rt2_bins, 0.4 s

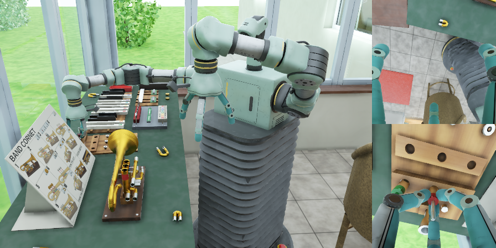R 514 -592 62, 0 0 -100, 81 58 0, 11, tips 0 -14 146, 11 6 146, -12 7 146. L 516 152 361, 0 0 -100, 0 -100 0, 142, tips 0 82 147, 71 -41 147, -71 -41 147. Base. Camera 1134 663 735, -66 -62 -43, -69 73 0

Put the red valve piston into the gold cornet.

0 132 146 162 128 128 123 255 128 128 128 128 128 128 128 128 128 128 128 128 128 128 128 0 128 128 128 128 128 128 128 128 128 128 128 128
